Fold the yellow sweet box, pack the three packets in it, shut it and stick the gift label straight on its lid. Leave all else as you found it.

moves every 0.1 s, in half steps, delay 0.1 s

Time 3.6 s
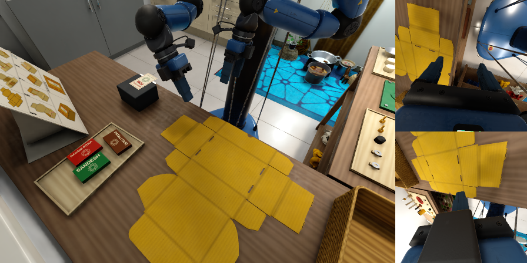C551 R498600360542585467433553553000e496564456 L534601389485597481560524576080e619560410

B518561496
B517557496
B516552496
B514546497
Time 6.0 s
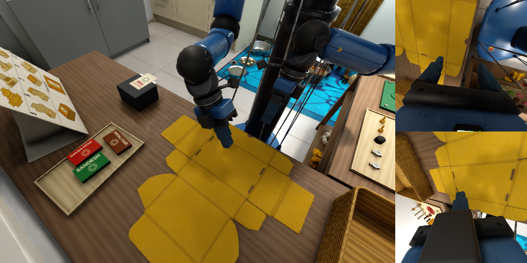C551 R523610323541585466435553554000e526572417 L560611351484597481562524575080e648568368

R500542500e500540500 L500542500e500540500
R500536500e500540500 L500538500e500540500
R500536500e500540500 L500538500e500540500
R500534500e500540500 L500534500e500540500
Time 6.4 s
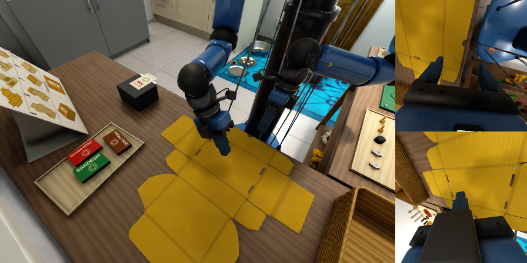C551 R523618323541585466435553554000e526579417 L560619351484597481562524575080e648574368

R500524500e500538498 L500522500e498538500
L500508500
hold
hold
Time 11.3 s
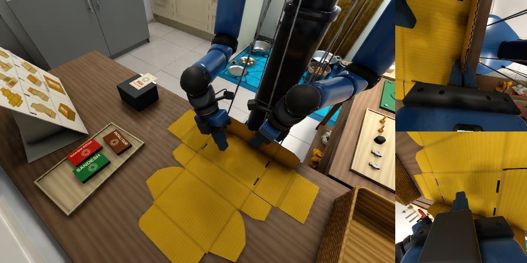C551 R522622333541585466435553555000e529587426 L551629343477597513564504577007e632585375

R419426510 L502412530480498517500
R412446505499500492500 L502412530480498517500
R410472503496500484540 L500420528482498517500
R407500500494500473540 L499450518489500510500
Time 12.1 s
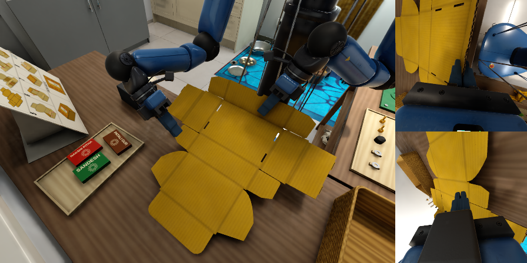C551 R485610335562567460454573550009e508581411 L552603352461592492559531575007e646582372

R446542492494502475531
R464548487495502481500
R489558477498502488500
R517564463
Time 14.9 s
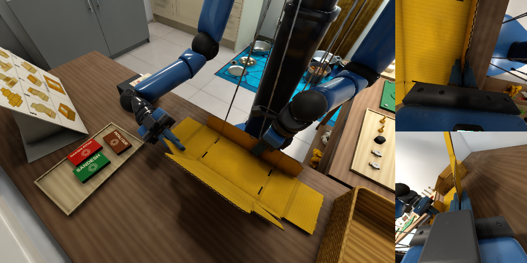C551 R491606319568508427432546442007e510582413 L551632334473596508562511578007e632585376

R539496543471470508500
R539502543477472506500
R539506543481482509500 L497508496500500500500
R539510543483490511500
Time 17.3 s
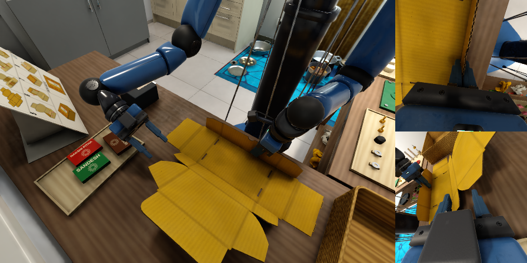C551 R475610322574544449434530431050e493573402 L550632334479597516562500579007e625586372

R499502496
hold
R499502496
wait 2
R492544511496490529460
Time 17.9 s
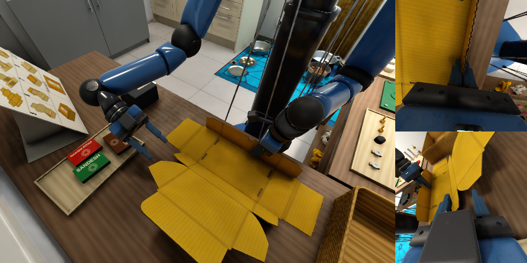C551 R475610322574544449434530431050e493573401 L550632334479597516562500579007e625586372

R485586520492482554460
R496592515492482552460
R517578506494486539500
R547552501497492523461
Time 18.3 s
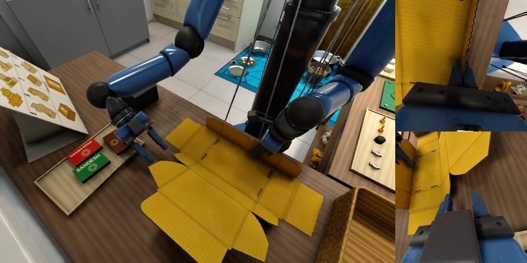C551 R473624325563561453436507423039e497575403 L550632334479597516562500579007e625586372

R569526504
R559496515
R538472525
R534464523
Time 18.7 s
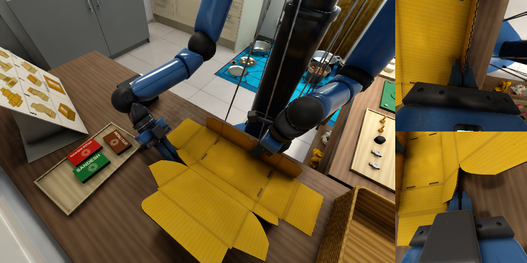C551 R485630327558567454439500421009e507581409 L550632334479597516562500579007e625586372

R539462516
R549466503
R555472490
R553482478
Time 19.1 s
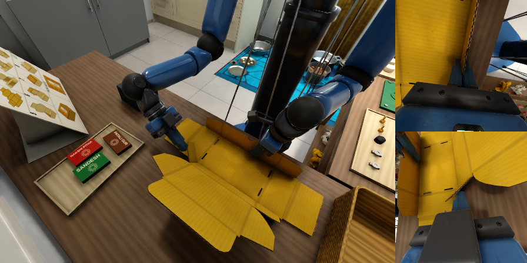C551 R496622330558567454438500421000e516584416 L550632334479597516561500579007e625586372

R550492468
R542504459
R534514455
R522520456
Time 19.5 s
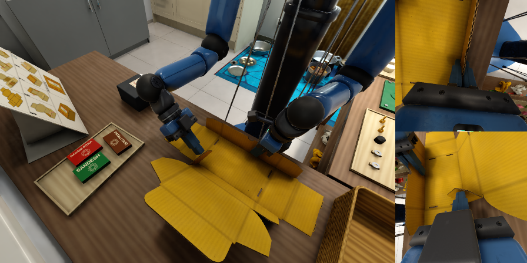C551 R505620324558567454439500421000e518584415 L550632334479597516561500579007e625586372

R512520462
R505514477
hold
hold
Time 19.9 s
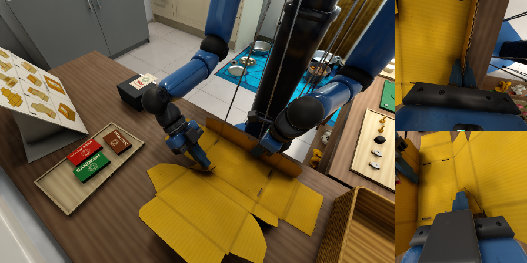C551 R508624317559567454439500421000e517583410 L550632334479597516561500579007e625586372

hold
hold
L500512500
R500502498
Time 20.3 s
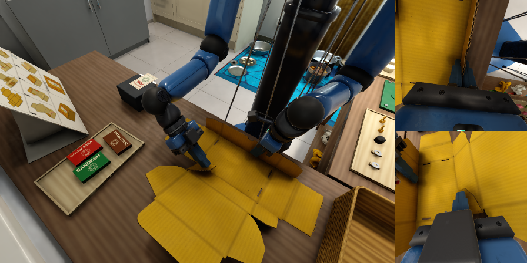C551 R508624317559567454439500421000e517583410 L550632334479597516561500579007e625586372

R500504498e500488500 Le502488502
Re500476500 Le502476502
Re500470500 Le504468501
Re500466498 Le502466502
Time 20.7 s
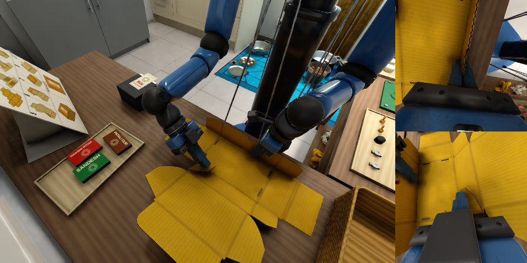C551 R508624317559567454439500421000e517579410 L550632334479597516561500579007e625582373

Re500462498 Le502464502
R500502498e497462496 Le502462500
Re497464496 Le500464500
Re497468496 Le500468500
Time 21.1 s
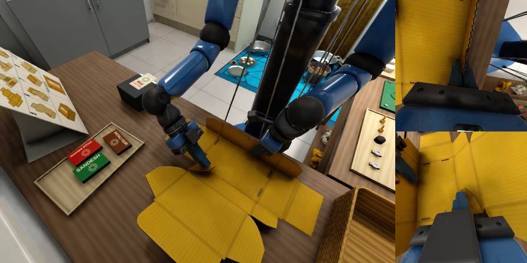C551 R509624317559567454439500421000e517573410 L550632334479597516561500579007e626576373

R500500498e497474496 Le500474498
Re500482498 L500510500
hold
hold
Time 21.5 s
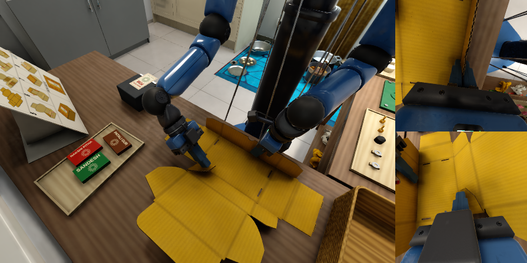C551 R509624317559567454438500421000e516567409 L550632334479597516561500579007e625570373

hold
R483476537
R467452574
R467450590
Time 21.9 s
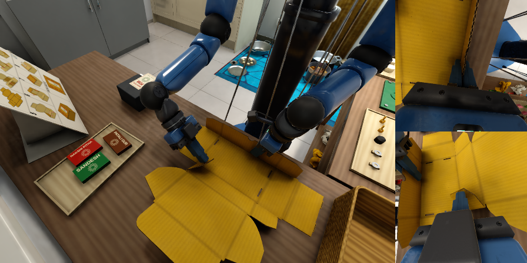C551 R505619325558567454438500421000e518568415 L550632333479597516561500579007e625570373

R477456592
R500472595
R523486598
R539496601
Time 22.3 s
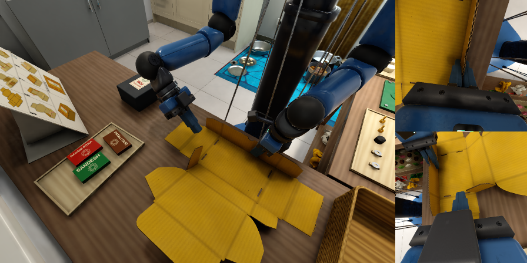C551 R503613343558567454438500421000e524570424 L550632334479597516561500579007e625570373

R545504600
R547524586
R544546566
R531570532
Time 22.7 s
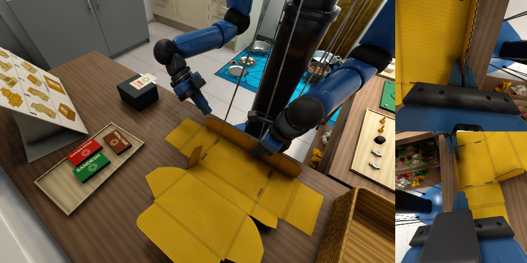C551 R513616363558567454438500421000e539571438 L550632334479597516561500579007e625570373

R516580498
R492554473
R474518459
R473500452
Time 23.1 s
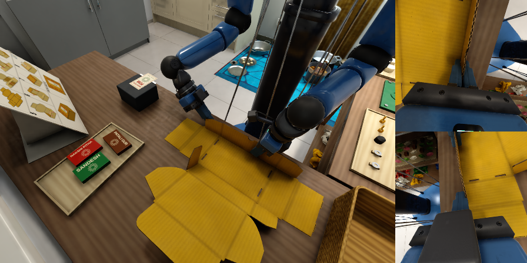C551 R515628362559567454439500421000e540570440 L550632334479597516561500579007e625570373

R482498448
R496500446
R510500444
R521500450
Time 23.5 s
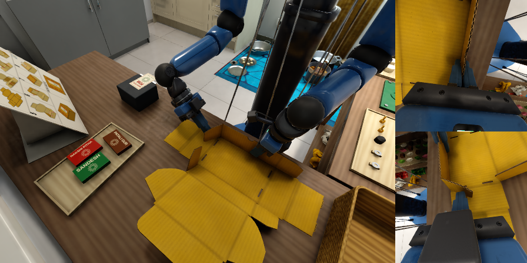C551 R512628351559567455439500421000e533571433 L550632333479597516561500579007e625570373

R528498459
R538500468
R545500477
R551500490
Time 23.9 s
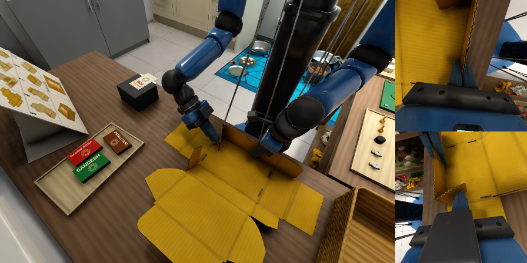C551 R519628343559567455439500421000e531571432 L550632333479597516561500579007e625570373

R551500501
R531500502
R510500501
hold
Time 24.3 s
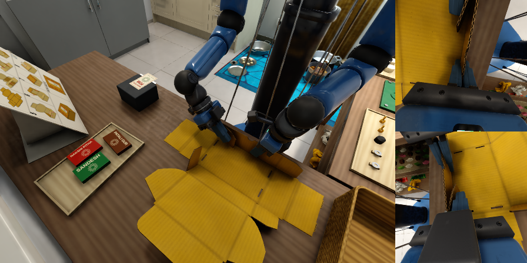C551 R528628342558567454438500421000e534571436 L550632333479597515561501579007e626570373

hold
R471478508
R442454517
R430446519500498500500
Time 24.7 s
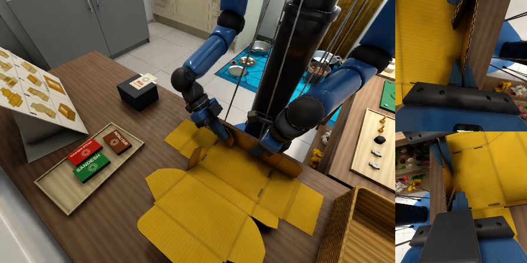C551 R522623344559567454438500421000e534571435 L550632333479597515561501579007e626570373

R430450519503498504540 L496510503
R425462515515498516540 L480510515
R419474514525500531540 L458508529
R415480511530500538540 L449508536502502498500
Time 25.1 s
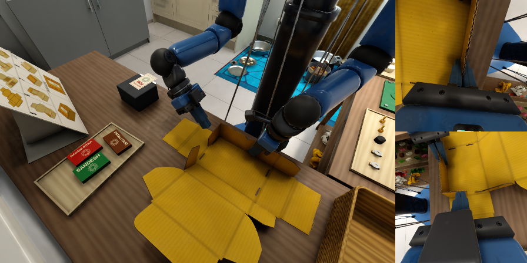C551 R506614348550577461439500421014e530571430 L546632336479597515561501579007e624571371

R415482511532500540540 L449508536
R415482511532500542540 L449506536
R415482511532502542532 L449506538500502500500
R418482506533502542500 L449504536
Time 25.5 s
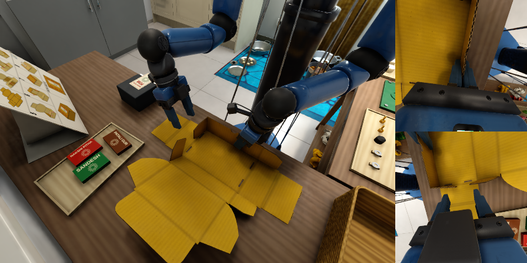C551 R487610351523596482439500421072e523570422 L535632343479597516562500579007e619571367

R423488497530500538500 L449504536
R438504475520500523500 L449504536
R455522454 L452504533502502500500
R473546455 L471506523
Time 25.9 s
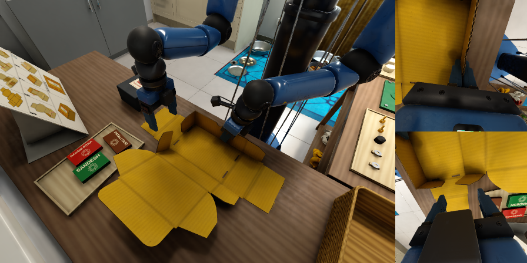C551 R475610347506600496438500421075e518568414 L525632349479597515562501578007e614571365

R488558473 L489510510
R513534508
R532504538
R535494545
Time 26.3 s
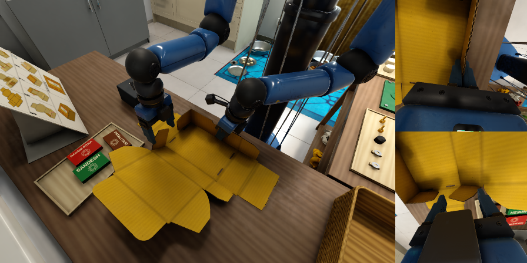C551 R474618345506600496438500421075e516567411 L523632351480597516562500578007e611571364

R530496540
R527504534
R525510533
R525514535
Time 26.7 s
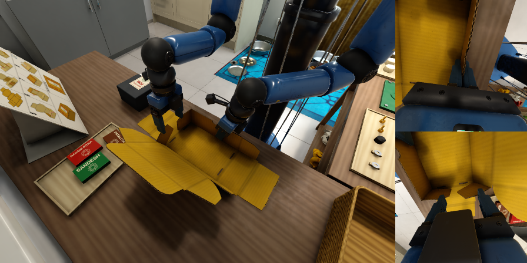C551 R481617353505600495438499421075e523570420 L523632351479597516562501578007e611571364

R525520533
R515520520
R505518505502500498490
R500516500
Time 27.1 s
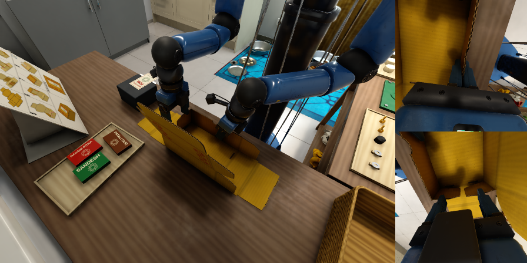C551 R485619358505600495438499421075e527571426 L523632351479597515562501578007e611571364

hold
hold
hold
hold
hold
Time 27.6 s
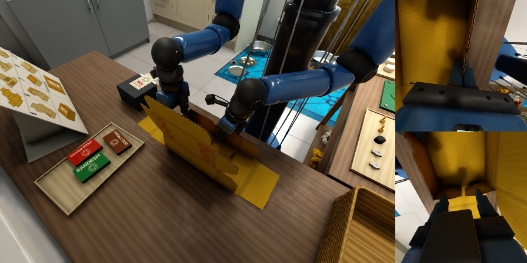C551 R485620359506600496438500421065e527571426 L522632351480597516562500578007e610571364

L498500498500500500500
hold
L498500498500500500500
hold
L498502500500500500540
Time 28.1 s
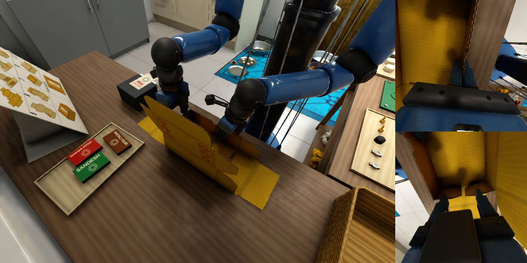C551 R485620359506600496438500421065e527571426 L522632351480597517562499578007e610571364

L498502500498500500540
L498502500498500500540
L498502500500500500540
L498500498500500500535
hold
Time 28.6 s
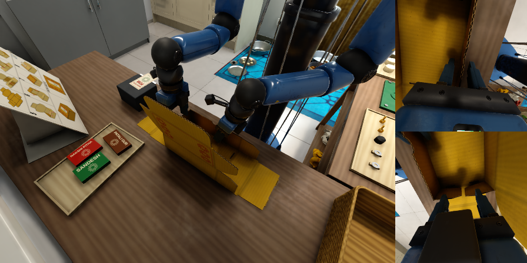C551 R485620359505600496438500421065e527571426 L522633351480597517562499578039e610571364

hold
hold
L500500498
L521496481508500511500
L550488456520500525500
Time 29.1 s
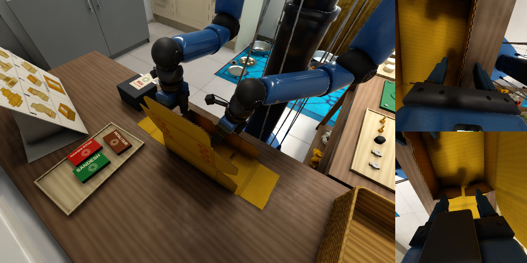C551 R485620359505600495438500421064e527571426 L522632351480597516562500578060e610571364

R500512498 L560484444527500534500
L556484441530498538500
L542492445532498540500
L533500451535500543500
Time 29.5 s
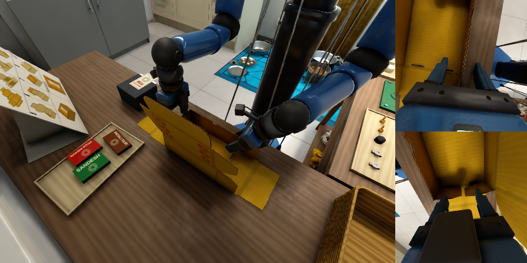C551 R485620359505600495438500421065e527571426 L534629340458585533562500579060e621571369

L527502451537500547500
L527502449537500547500
L509500452525500533500
L484498458
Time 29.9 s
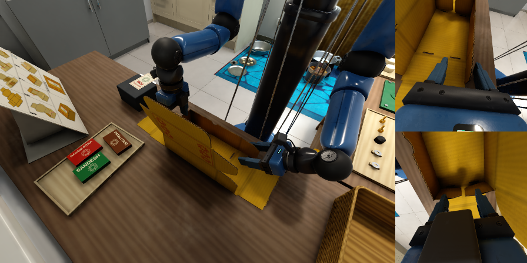C551 R485620359505600495438500421065e527571426 L542629329433553552562499579060e616571365

L463500467
L454500475
L452500487500500500500
L449502495
